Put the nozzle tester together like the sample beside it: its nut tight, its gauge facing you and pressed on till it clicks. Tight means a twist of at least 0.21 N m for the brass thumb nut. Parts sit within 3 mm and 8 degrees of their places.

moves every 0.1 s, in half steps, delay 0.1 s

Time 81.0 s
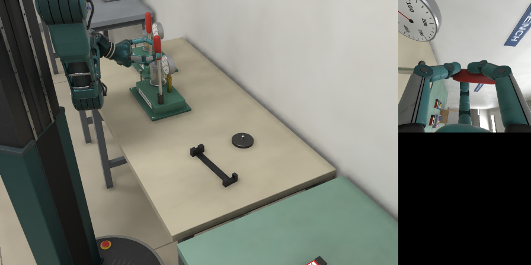C537 R463659578600501505503409459022t500483649i513507649m477513651e417658505

R498544499t498510495i485503495m532480476
R500532500t499508496i491498496m526484483
R501518498t500503499i496501499m510494496
Rt500499500i501500500m500500501
Rt500498500i501501500m499500500
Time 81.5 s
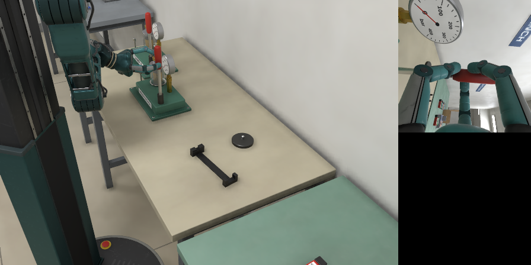C537 R463668578600500505502409459023t500483649i513507649m477513652e417658503

Rt500498500i502501500m500500499
Rt500497500i502501500m500500499
Rt500492501i508504501m496502500
Rt500486502i516509502m491505500
Rt500487502i515508502
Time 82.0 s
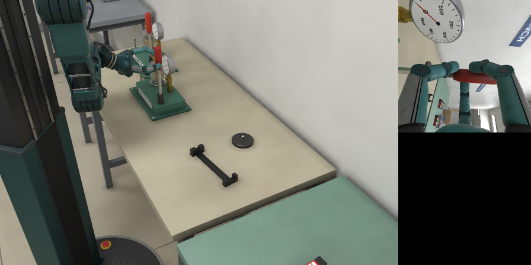C537 R463669578600501505503409459031t500479650i516509650m474515652e417658503

Ri509505502m496502500
Rt500496501m501499500
hold
hold
hold
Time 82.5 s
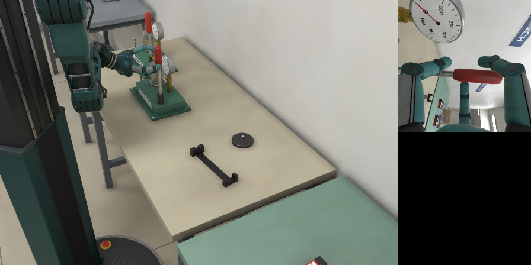C537 R463669578600501505503409459054t500465652i530517652m468518652e417658503

Ri501500500
hold
R497500500
R483500500
R461500499
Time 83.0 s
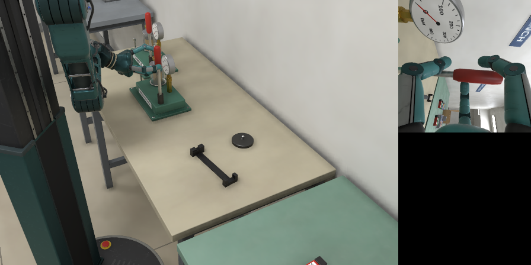C537 R463669578600501505503409459054t500465652i531518652m469518652e417658503

R438498498
R424498493
R418498481
R419500465
R434500455
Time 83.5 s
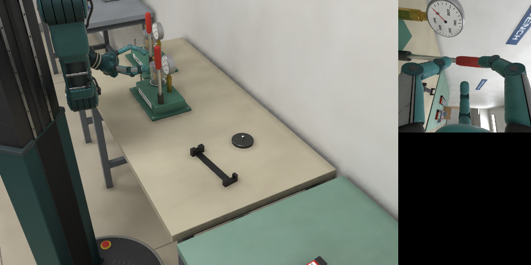C537 R447668576600501505503409459054t500465652i531518652m469518652e412658504

R453500452
R474500467
R490500486
hold
R502500501
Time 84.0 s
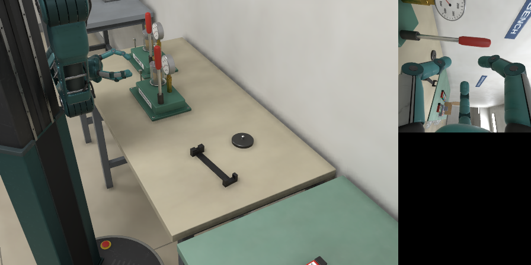C537 R436668567600501505503409459054t500465652i531518652m469518652e410659499

hold
hold
hold
hold
hold
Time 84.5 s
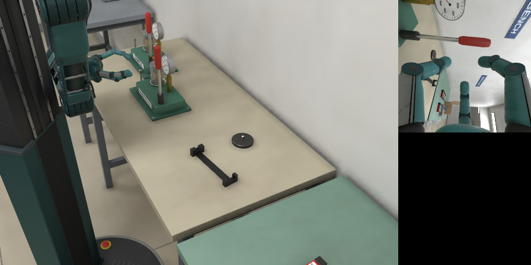C537 R436668568600501505503409459054t500465652i531518652m469518652e410659499

hold
hold
hold
hold
hold
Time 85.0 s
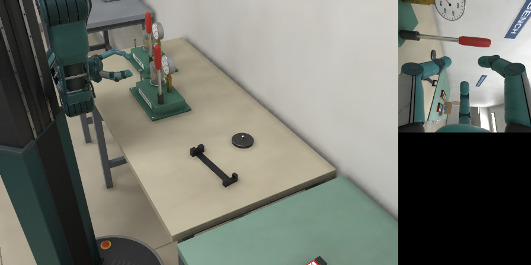C537 R436668568600501505503409459054t500465652i531518652m469518652e410659499

hold
hold
hold
hold
hold
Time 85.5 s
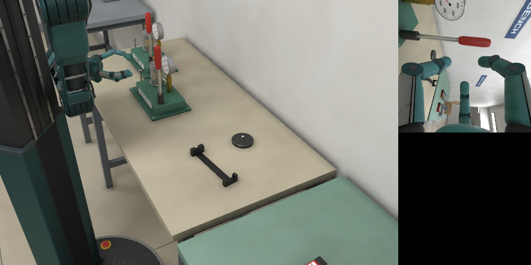C537 R436668568600501505503409459054t500465652i531518652m469518652e410659499

done
